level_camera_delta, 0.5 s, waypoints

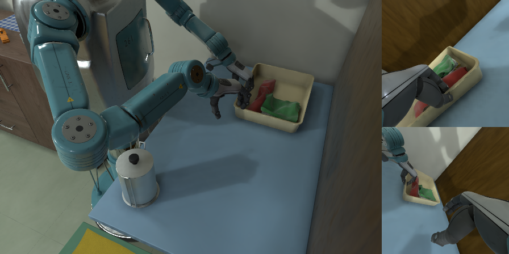R 112 559 651, 19 98 9, 88 -21 42, 62, tips 14 8 125, 21 85 126, 4 85 126. L 211 733 953, 13 99 -6, -90 14 41, 0, tips 14 -38 124, 19 -50 125, 3 -51 125. Base. Camera 1582, 0 70 72, 100 0 0

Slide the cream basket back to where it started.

R500500500500500500501t500500500i500500500m500500500 L526500500500500500501t503483494i500512495m501505498 B500500500
